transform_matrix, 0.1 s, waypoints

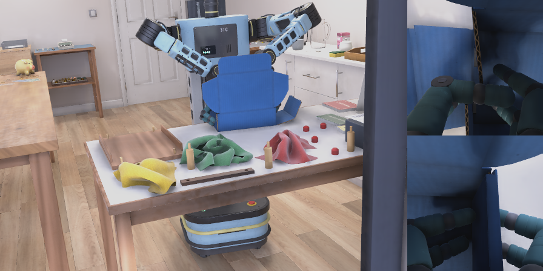R 537 -98 11, 60 -15 -79, -2 -98 18, 8, tips 18 -7 107, 19 17 108, -19 14 107, -19 -15 106. L 505 118 26, 21 0 -98, -1 -100 0, 0, tips 18 30 131, 19 22 84, -19 -19 131, -19 18 129. Base. Camera 2248 -413 491, -95 14 -28, 17 98 -7
right matrix: 0.803 -0.016 0.596 0.537 0.092 -0.984 -0.150 -0.098 0.589 0.176 -0.789 0.011; gripper: 0.008; thumb: 0.018 -0.007 0.107; index: 0.019 0.017 0.108; middle: -0.019 0.014 0.107; ring: -0.019 -0.015 0.106
left matrix: 0.978 -0.006 0.211 0.505 -0.005 -1.000 -0.002 0.118 0.211 0.001 -0.978 0.026; gripper: 0.000; thumb: 0.018 0.030 0.131; index: 0.019 0.022 0.084; middle: -0.019 -0.019 0.131; ring: -0.019 0.018 0.129
base: 0.000 0.000 0.000

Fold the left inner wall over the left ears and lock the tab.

right matrix: 0.788 -0.002 0.616 0.537 0.098 -0.987 -0.129 -0.099 0.608 0.162 -0.777 0.005; gripper: 0.000; index: 0.019 0.012 0.107; middle: -0.019 0.013 0.106; ring: -0.019 -0.015 0.107
left matrix: 0.978 -0.004 0.209 0.506 -0.003 -1.000 -0.006 0.119 0.209 0.005 -0.978 0.026; gripper: 0.001; index: 0.019 0.021 0.088; middle: -0.019 -0.021 0.131; ring: -0.019 0.017 0.129
